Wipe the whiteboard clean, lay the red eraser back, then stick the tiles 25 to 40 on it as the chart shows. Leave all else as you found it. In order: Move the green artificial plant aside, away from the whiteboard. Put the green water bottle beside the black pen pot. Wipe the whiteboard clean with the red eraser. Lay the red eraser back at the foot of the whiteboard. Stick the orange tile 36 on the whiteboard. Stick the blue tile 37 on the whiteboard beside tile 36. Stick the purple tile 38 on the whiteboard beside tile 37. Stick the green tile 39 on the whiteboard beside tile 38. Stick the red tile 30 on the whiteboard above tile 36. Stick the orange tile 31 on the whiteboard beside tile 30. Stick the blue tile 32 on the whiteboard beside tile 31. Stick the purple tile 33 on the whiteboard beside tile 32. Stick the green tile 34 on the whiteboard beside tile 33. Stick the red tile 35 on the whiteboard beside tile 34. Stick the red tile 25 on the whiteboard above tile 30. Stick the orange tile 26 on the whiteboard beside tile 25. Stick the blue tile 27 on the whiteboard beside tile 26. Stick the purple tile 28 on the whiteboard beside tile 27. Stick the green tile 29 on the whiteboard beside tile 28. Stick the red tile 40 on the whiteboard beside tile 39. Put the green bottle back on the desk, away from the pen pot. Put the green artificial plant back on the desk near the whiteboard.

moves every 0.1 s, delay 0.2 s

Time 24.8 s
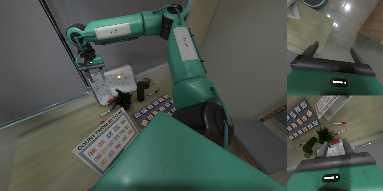C545 R439581358500600500406500465050e531516371 L337543200500600500438500422110e387515125 E450545

R524546534500516500500e517522508
R523546533501516500500e515520506
R522545532501516500500e514526507
R520542529500513500500e513530507
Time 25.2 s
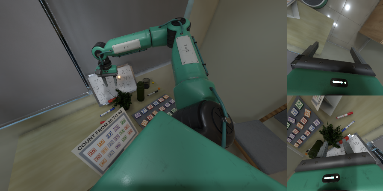C545 R449602373500600500401500490050e539526375 L337543200500600500438500422110e387515125 E450545

R516536523500510501500
R511526515501507501500
R506516507501504500500
R502506502
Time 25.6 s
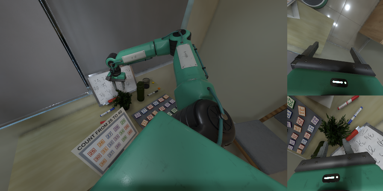C545 R455618384500600500400500506050e544536377 L337543200500600500438500422110e387515125 E450545

hold
R501499499
hold
hold
hold
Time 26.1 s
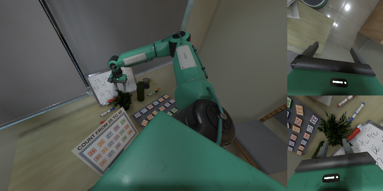C545 R456620384500600500400500508050e544537377 L337543200500600500438500422110e387515125 E450545

hold
R501498499
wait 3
R502504500
R503510501500501500500
